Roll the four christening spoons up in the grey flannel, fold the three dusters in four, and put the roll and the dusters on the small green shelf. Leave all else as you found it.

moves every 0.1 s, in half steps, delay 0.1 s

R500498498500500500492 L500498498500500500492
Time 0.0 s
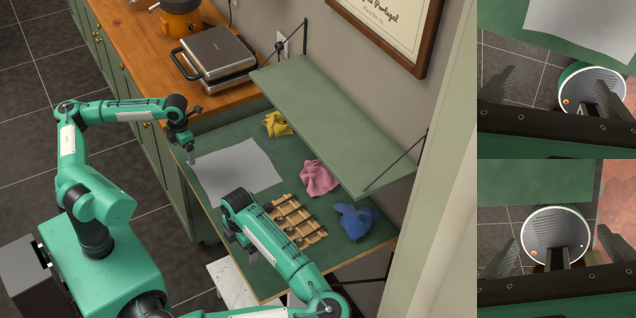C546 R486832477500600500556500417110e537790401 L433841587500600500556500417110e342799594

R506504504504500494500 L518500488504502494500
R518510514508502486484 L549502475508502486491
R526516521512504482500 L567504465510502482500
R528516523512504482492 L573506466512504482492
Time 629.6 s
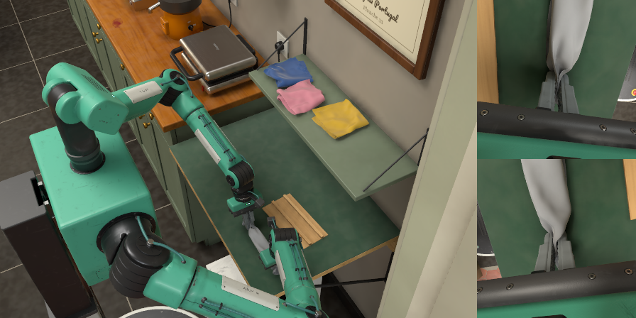C546 R510872488488596524589500545006e522785390 L491872528511597476410500455006e428776600

R498490500 L498490500
R500486498 L498488500
R500484498 L498484500
R498482500 L498482498
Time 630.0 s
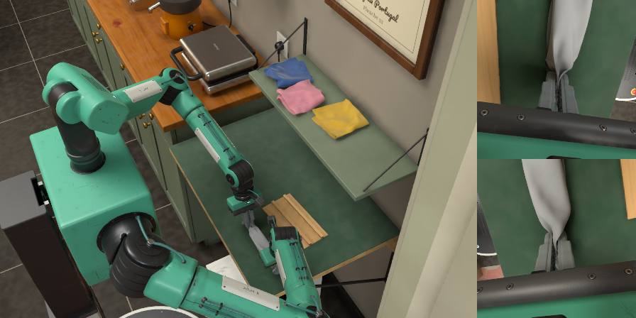C546 R510870488488596523589500545005e522784389 L491870528511597477410500455005e428775601

R498480500 L500480498e506486502
R500476500e508484502 L500476498
R500470500 L500470500
R500466498 L500466500
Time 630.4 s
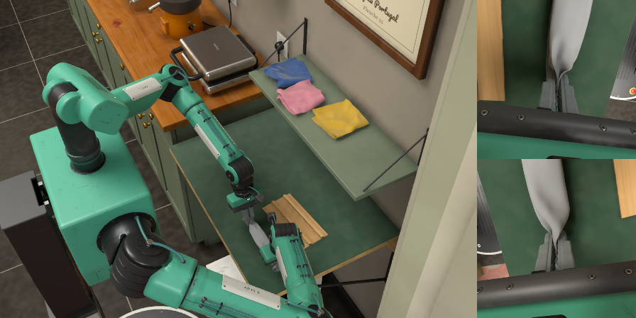C546 R511866488488596523589500545005e523782389 L491866528511597477410500455005e429772602

R502460498 L502460500
R502456500 L502456500
R502454500 L502454500
R502456500 L502456500
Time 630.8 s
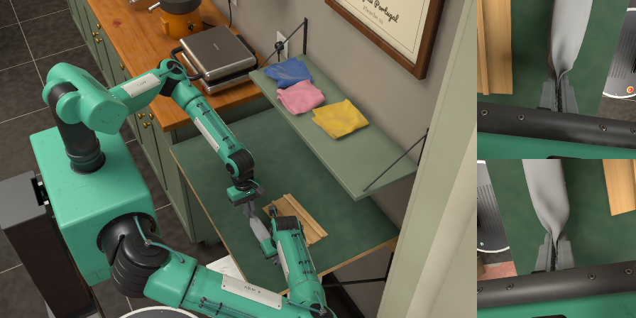C546 R511857488488596523589500545005e525778387 L492857528512597477411500455005e428768604

R502472500 L500472500
R498490500
hold
R498498498
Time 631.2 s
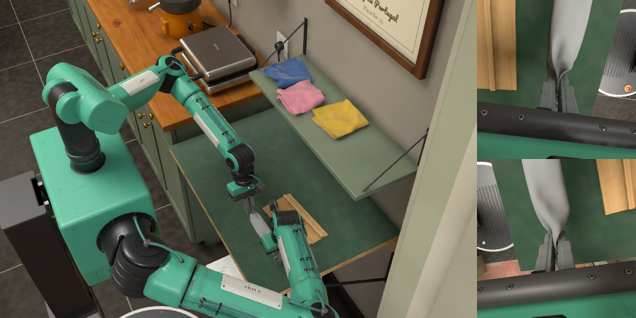C546 R512853488488596523589500545005e525775387 L492853528511597477411500455005e428766605

hold
R500494498 L498492498
R502470500 L502470500
R506446500 L506446502e506468504
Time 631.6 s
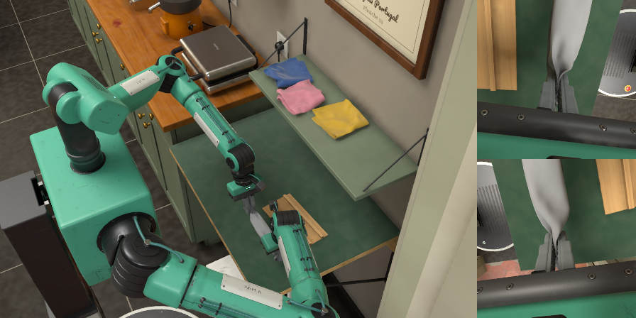C546 R512852488488596523589501545005e525775386 L492851528511597477410500455005e428765605

R510436502 L508436502e508460504
R510436502 L510436502
R510438502e510466502 L512438502
R512438502 L512440502
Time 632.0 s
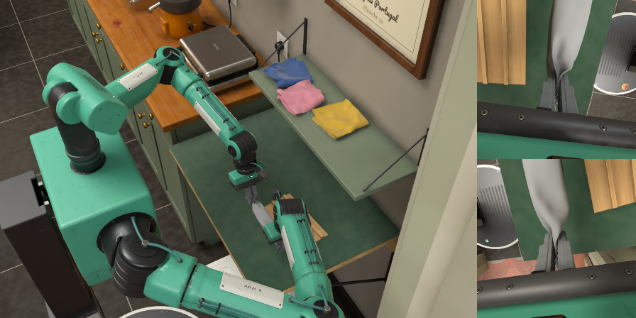C546 R514838489488596524589500545005e527770385 L495838528512597477411500455005e428758606

R512440504 L512440504
R514442504 L512440504
R516442504 L514442504
R516442502 L516444504
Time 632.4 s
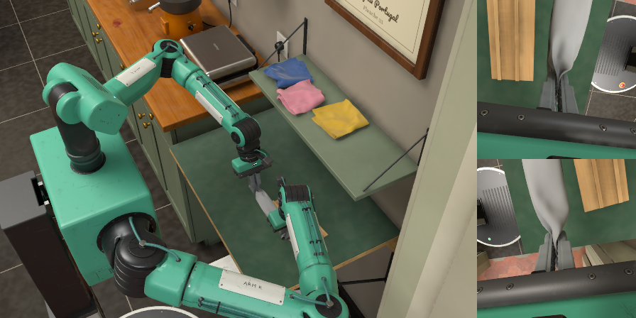C546 R518825490488596524589500545005e529763385 L498825529512597477411500455005e428752607

R516444502 L516444502
R516446504 L516444504e508472496
R516446504 L516444504e510466496
R518444506e506476510 L518446506e512472496
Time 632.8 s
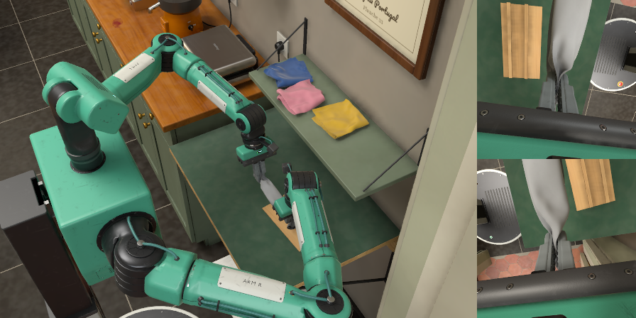C546 R522813491488596524589500545005e530757385 L502813530511597477411500455005e429746607

R520442506e506472510 L518444506
R522440506500500498500e506466512 L520440506
R520446506 L522444506
R522442508 L524442507502500500500
